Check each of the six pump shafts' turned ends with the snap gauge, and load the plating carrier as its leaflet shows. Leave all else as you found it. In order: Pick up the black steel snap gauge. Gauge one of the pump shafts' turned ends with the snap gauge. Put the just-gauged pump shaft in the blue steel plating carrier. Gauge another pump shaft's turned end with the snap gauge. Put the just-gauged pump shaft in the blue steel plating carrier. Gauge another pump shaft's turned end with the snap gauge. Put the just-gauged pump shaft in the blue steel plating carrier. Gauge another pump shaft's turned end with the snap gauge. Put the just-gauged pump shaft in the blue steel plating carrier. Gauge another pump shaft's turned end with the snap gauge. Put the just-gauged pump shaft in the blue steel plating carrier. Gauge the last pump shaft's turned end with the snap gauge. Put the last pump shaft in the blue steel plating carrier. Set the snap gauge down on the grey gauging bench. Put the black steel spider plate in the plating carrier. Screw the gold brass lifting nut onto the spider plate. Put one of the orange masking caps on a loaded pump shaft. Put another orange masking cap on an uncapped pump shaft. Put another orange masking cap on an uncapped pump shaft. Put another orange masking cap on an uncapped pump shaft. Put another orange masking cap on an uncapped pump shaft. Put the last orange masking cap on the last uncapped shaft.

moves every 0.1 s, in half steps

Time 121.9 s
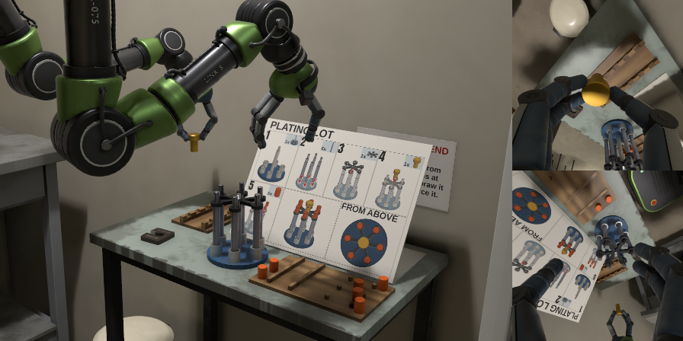C517 R516566522492597525406501465085t500449646i512551647m488551646e441554460 L464588620499600500600501504024t500520644i512480647m488479646e386544560

L566470354500512502500
L568472349500512502500
L568474347500512502500
L568478345500512502500
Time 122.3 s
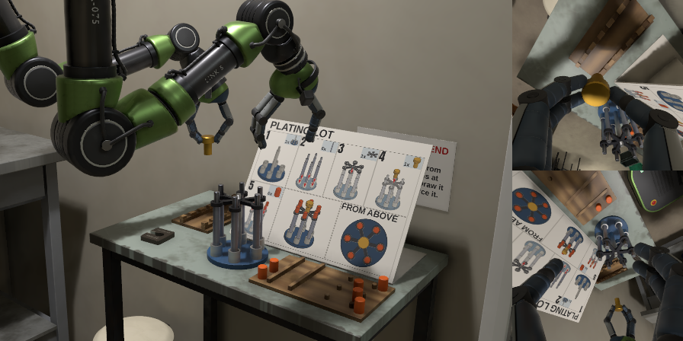C517 R516566522492596525406501465085t500449646i512551647m488551646e441554460 L474585597498600500600502497024t500520644i512480647m488479646e387546551

L566480344500512502500
L566484342498514502500
L564490342498512502500
L562498344498510500500
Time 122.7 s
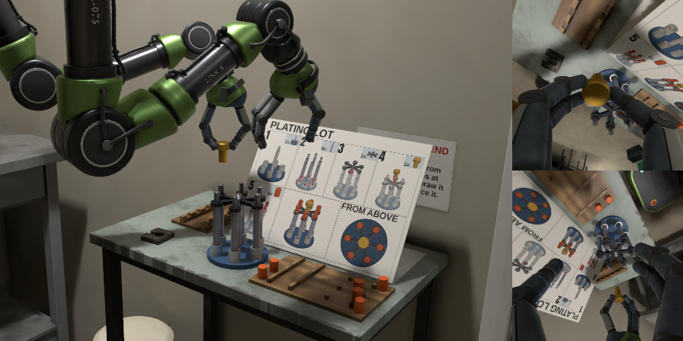C517 R516566522492597525406501465085t500449646i512551647m488551646e441554460 L485583573496600500599504491024t500520644i512480647m488479646e391546544

L558508348500508500500
L549520366
L536532387
L523538423
